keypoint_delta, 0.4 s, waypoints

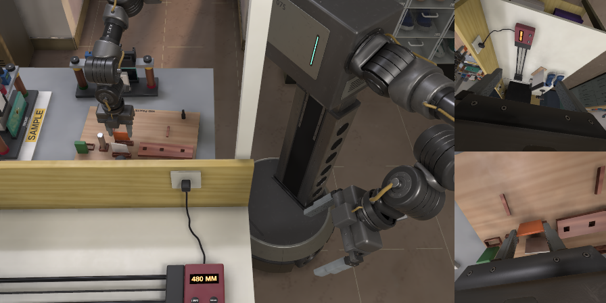R -315 1165 909, 0 100 0, 100 0 -5, 53. L 198 757 345, -57 82 -3, 5 0 -100, 110. Base. Camera 1226, 3 81 59, 100 -4 0

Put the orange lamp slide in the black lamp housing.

R500494501504500499495500499 L500500500 B500500500
